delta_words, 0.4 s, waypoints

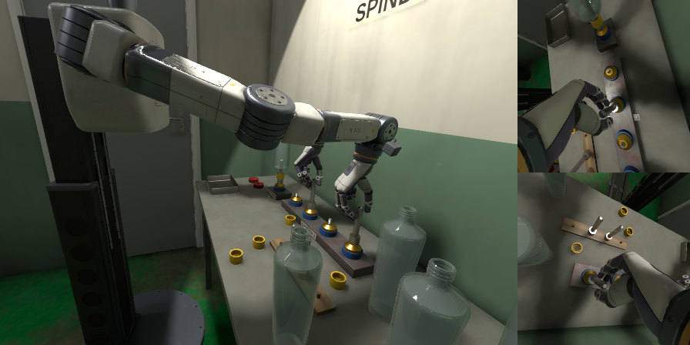R 287 278 576, 43 90 -2, -90 43 4, 23, tips 15 28 124, 24 66 126, 6 66 126, -10 40 66, -21 39 60. L 213 281 795, 29 90 -33, 60 -44 -67, 23, tips 15 -28 124, 24 -65 125, 6 -67 126, -10 -40 66, -22 -39 59. Base. Camera 1166, 1 30 95, 100 -4 0

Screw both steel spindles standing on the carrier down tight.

R up 1 ccw 25 open 1t500500500i501500500m500500500r500500499l501500500 L left 1 near 1 ccw 25 open 1t500500500i500500500m500500500r500500500l500500500 B500500500
